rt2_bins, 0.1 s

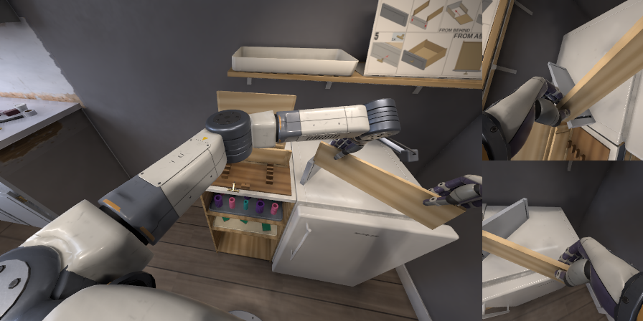R 546 -341 207, 15 34 -93, 90 -43 -1, 6, tips 15 34 125, 21 55 125, 3 55 125, -13 56 121, -27 55 110. L 649 -123 207, 13 30 -95, -90 43 1, 6, tips 15 -35 124, 20 -56 125, 5 -57 125, -12 -57 121, -27 -54 109. Base. Head 22 43. Camera 128 31 577, 68 27 -68, 37 -93 0

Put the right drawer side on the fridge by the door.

0 128 128 126 128 128 128 255 128 128 128 128 128 128 128 128 128 128 128 128 128 128 128 128 128 126 128 128 128 255 128 128 128 128 128 128 128 128 128 128 128 128 128 128 128 128 128 128 128 128
